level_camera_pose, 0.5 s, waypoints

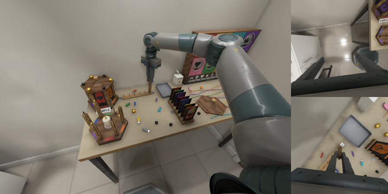R 33 405 625, 0 100 0, 73 0 -69, 19. L -625 232 157, 0 100 0, 96 0 28, 128. Base. Head -16 42. Camera 527, 0 67 74, 100 0 0
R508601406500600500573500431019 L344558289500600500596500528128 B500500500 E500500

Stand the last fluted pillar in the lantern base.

R508583405500600500573500431000
